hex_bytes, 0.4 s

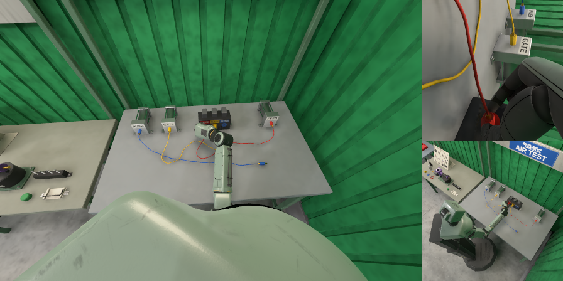R -35 734 613, 13 58 81, -99 0 16, 9, tips 17 37 147, 22 76 150, 8 54 77, -14 52 68. Base. Head 43 54. Camera 790, 0 81 58, 100 0 0

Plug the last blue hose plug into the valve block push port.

7D97F2788800800800D668127E98147F88158077F480684B8017E6875800800800800800
